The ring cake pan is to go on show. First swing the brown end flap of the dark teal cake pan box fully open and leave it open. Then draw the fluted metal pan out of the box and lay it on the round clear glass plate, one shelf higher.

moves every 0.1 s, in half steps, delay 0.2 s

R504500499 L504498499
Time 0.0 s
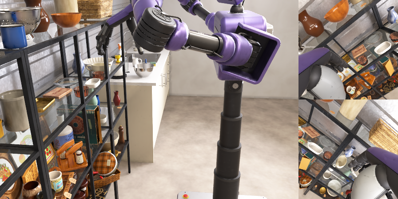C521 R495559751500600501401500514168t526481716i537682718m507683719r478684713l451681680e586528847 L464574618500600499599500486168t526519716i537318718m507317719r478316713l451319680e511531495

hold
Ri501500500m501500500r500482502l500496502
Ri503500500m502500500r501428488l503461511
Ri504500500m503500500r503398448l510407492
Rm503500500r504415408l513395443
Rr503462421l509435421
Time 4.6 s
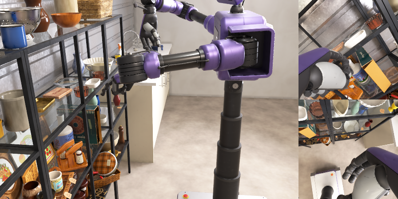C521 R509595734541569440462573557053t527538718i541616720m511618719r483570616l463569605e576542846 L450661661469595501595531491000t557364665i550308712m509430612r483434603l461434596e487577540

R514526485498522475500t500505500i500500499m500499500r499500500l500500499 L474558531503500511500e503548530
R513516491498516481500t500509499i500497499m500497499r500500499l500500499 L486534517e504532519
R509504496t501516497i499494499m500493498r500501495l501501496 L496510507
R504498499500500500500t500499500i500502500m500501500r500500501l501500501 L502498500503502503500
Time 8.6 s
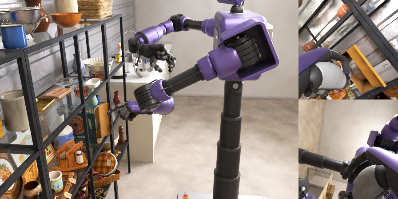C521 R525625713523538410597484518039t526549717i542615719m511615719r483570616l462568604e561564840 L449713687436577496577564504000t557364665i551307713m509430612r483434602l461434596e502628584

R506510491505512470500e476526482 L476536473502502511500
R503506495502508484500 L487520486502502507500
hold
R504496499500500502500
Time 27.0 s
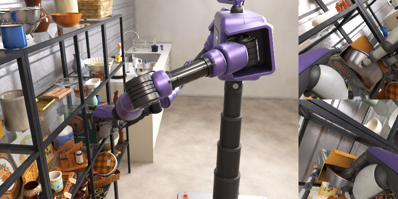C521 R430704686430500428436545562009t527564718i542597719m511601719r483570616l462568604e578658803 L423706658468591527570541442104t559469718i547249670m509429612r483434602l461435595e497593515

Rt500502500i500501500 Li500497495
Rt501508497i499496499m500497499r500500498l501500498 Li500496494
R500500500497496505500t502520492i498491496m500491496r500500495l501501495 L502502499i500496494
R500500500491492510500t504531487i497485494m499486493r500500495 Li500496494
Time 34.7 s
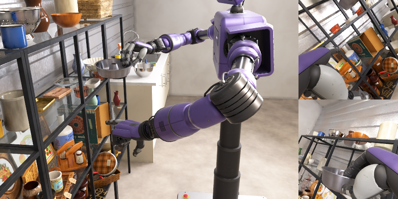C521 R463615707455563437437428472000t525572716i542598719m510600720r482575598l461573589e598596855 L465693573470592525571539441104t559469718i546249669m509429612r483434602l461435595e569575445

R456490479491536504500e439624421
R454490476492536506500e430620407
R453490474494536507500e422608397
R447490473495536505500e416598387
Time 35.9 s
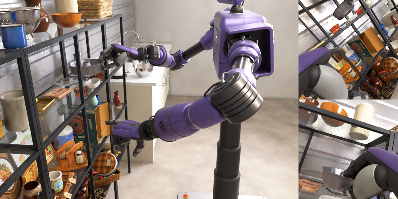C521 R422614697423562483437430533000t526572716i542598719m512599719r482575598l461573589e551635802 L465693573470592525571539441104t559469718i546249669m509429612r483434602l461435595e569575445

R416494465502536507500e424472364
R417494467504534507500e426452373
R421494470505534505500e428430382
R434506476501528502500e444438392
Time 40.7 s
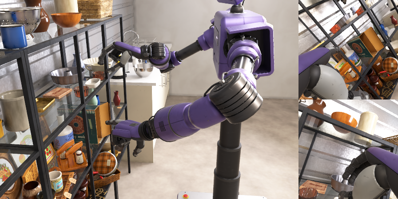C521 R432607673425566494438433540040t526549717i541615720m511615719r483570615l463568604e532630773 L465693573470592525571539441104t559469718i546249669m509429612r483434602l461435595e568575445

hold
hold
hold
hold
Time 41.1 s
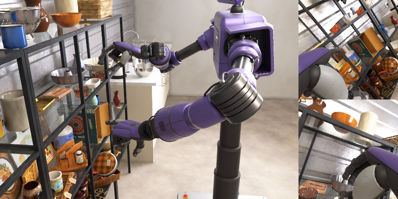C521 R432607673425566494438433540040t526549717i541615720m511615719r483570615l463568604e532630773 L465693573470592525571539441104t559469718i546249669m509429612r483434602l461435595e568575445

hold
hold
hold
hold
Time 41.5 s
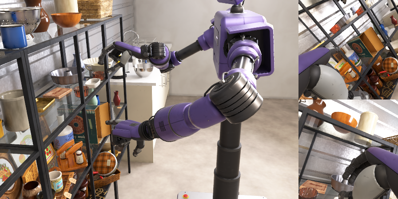C521 R432607673425566494438433540040t526549717i541615720m511615719r483570615l463568604e532630773 L465693573470592525571539441104t559469718i546249669m509429612r483434602l461435595e568575445

done
